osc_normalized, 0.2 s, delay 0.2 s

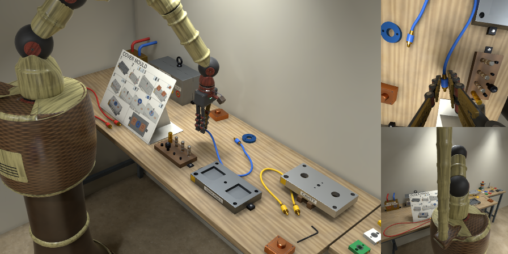R 431 -473 88, 2 6 -100, -98 22 0, 18. Base. Camera -997 -1138 1058, 76 38 -53, 46 -89 2

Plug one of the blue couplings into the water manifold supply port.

[-0.005, -0.009, -0.003, 0.009, -0.002, 0.000, 1.00, 0.008, 0.012, -0.001]
